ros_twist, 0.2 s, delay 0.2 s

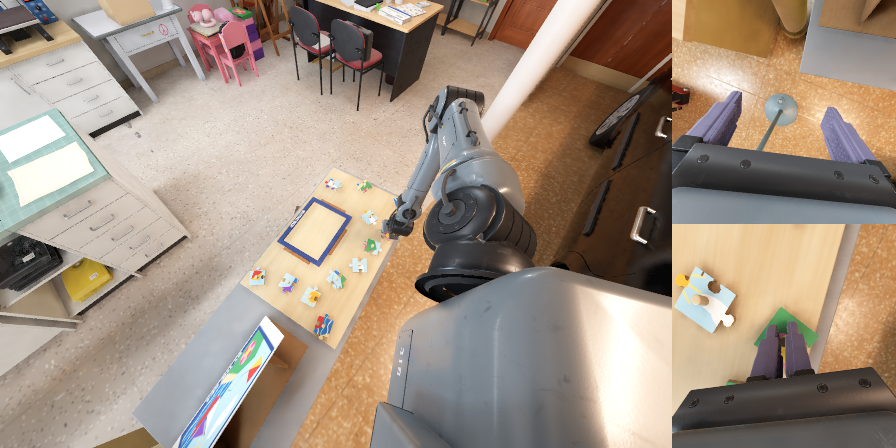R 87 -557 35, 6 -39 -92, -99 -15 0, 10. L 245 422 212, 23 12 -96, -25 -95 -18, 94. Base. Head -73 61. Camera 179 -62 902, 14 -46 -88, -96 -29 0

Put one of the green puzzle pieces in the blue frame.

right_twist: {linear: {x: 0.049, y: -0.005, z: 0.111}, angular: {x: 0.00, y: 0.00, z: 0.09}}
right_gripper: {position: 0.000}
left_twist: {linear: {x: 0.000, y: 0.000, z: 0.000}, angular: {x: 0.00, y: 0.00, z: 0.00}}
left_gripper: {position: 0.094}
cmd_vel: {linear: {x: 0.000, y: 0.000}, angular: {z: 0.00}}
head: {pan: 0.00, tilt: 0.00}
